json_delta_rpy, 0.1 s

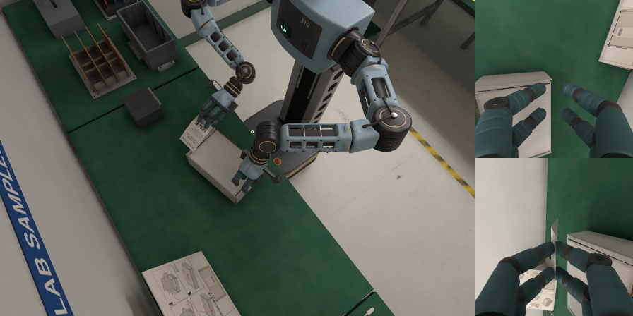R 531 38 168, 89 13 -44, -43 -6 -90, 0, tips 18 -5 129, 19 5 130, -19 5 130, -19 -5 129. L 553 304 182, 33 7 -94, 92 20 34, 19, tips 19 18 131, 19 -18 131, -19 -18 131, -19 18 131. Base. Camera 779 534 1102, -26 -31 -91, -81 59 2

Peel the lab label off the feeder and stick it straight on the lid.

{"right": {"position": {"x": -3.4, "y": 22.5, "z": -0.2}, "rotation": {"roll": 0.1, "pitch": 0.1, "yaw": 0.7}}, "left": {"position": {"x": 0.2, "y": 0.3, "z": 0.0}}}
